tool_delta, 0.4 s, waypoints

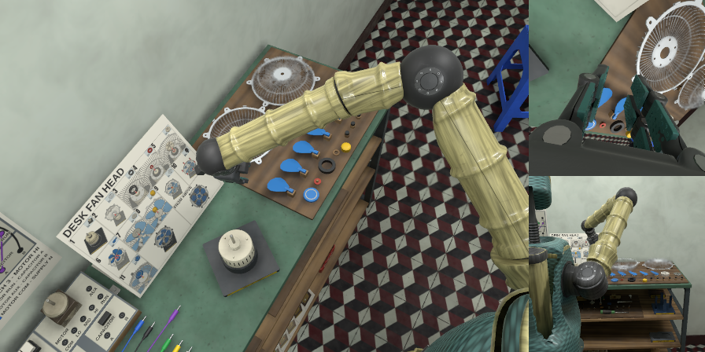R -182 1046 654, 9 92 39, 18 -40 90, 34. Base. Camera 1201, -9 85 52, 99 11 0

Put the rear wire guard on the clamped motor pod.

R537537607488509486500 B500500500
